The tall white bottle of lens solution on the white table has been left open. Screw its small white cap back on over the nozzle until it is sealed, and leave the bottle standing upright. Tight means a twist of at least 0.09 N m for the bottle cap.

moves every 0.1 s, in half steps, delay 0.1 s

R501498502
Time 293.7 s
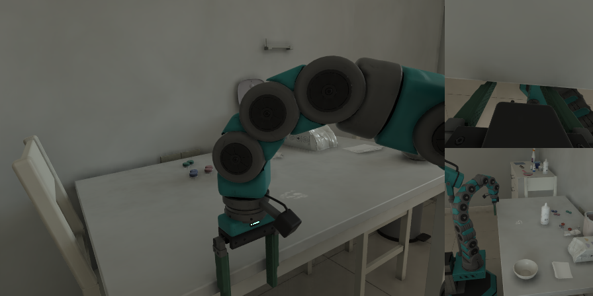C513 R506586348500600500586500552080e564514330

R501494502
R501482502e499484498
R502468499e499466498
R502454499e500456500
R501446502e498456501
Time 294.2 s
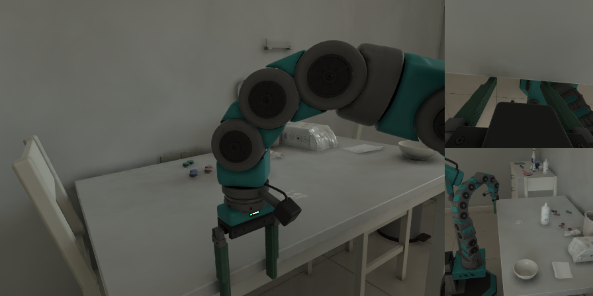C513 R506580348500600500586500552080e564510331

R501452502e498458501
R501460502e497460499
R501458502e497460499
R501460502e497460499
R500464500e499460498
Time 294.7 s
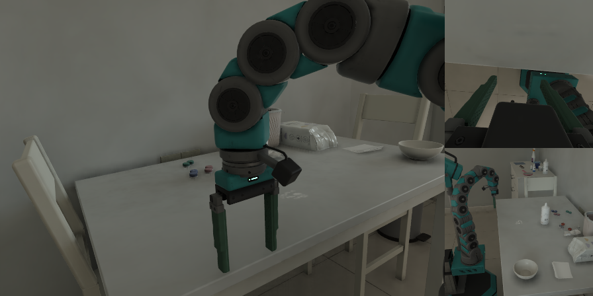C513 R506567348500600500586500552080e564498331

R500470500e499460498
R503480501e499474498
hold
hold
hold
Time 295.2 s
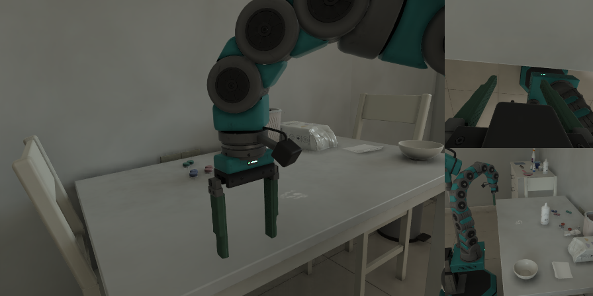C513 R506562348500600500586500552080e564490330

R501498502
hold
R497492514501500502500
R492484533504500502500
R492476555506498506500
R494472570509498506500
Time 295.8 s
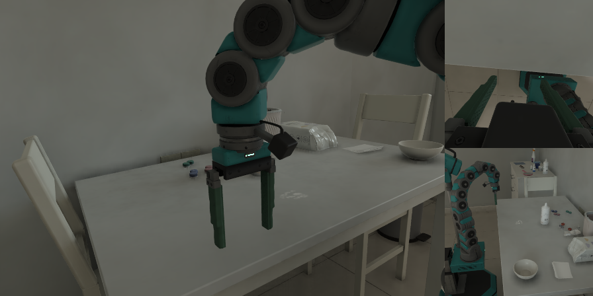C513 R505560353499600502586500552080e563490332

R504468582510498508500
R513466593512498509500
R525464597512498509500
R535466598512498509500
R542470598515498509500
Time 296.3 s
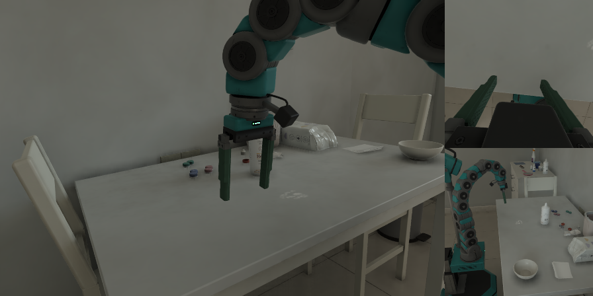C513 R509551378491599511584502554080e567487341

R547472595515498509500
R553474592514498508500
R557476592512498509500
R560478590514498510500
R562480589515498509500
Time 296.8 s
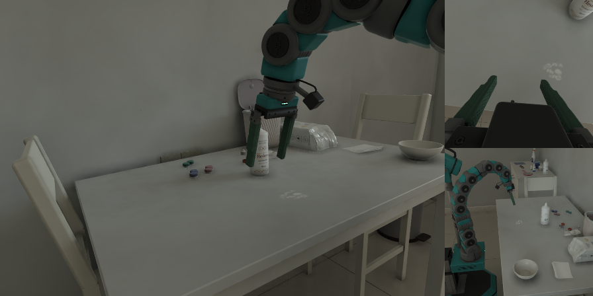C513 R523544403482596522583502556080e580486350

R562482589514498508500
R562486589514498508500
R562488589514498508500
R560490590514498508460e555516539
R558492593515498509500
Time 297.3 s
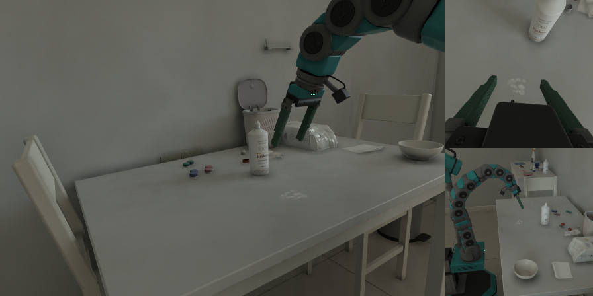C513 R540540428474591533582502558080e596487359

R556494594516498511500
R550494596516498511500
R543498600516498511500
R534502604519498512500
R523504606520498513500
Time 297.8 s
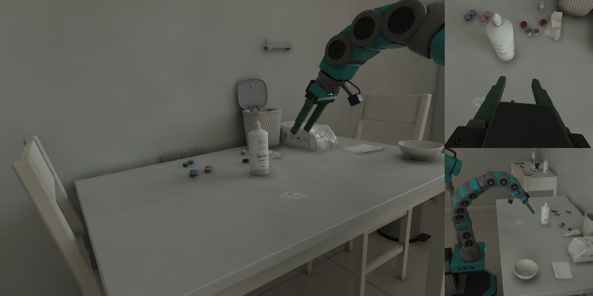C513 R554540454464583543580503560043e609494372

R507510606520498513500
R491514607522498512500
R474520603522498512500
R460522598521498515500
R449524593520498513500
